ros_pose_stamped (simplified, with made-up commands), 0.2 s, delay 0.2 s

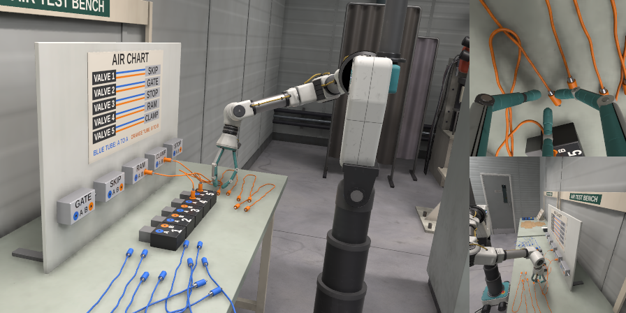R 497 -409 34, 8 29 -95, -65 74 17, 26, tips 0 -19 200, 17 9 200, -17 10 199. Base. Camera 81 1217 607, 21 -94 -26, -97 -24 7
pose: {position: {x: 0.4974, y: -0.4086, z: 0.0337}, orientation: {x: -0.341, y: 0.927, z: 0.126, w: 0.088}}
gripper: {position: 0.0257}
thumb: {thumb_x: 0.0000, thumb_y: -0.0191, thumb_z: 0.1995}
index: {index_x: 0.0168, index_y: 0.0095, index_z: 0.1997}
middle: {middle_x: -0.0167, middle_y: 0.0098, middle_z: 0.1993}
base: {forward: 0.0000, left: 0.0000, turn_left: 0.000}

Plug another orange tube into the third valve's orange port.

pose: {position: {x: 0.4968, y: -0.4091, z: 0.0152}, orientation: {x: -0.331, y: 0.931, z: 0.126, w: 0.089}}
gripper: {position: 0.0258}
index: {index_x: 0.0170, index_y: 0.0097, index_z: 0.1998}
middle: {middle_x: -0.0171, middle_y: 0.0093, middle_z: 0.1994}
base: {forward: 0.0000, left: 0.0001, turn_left: 0.000}
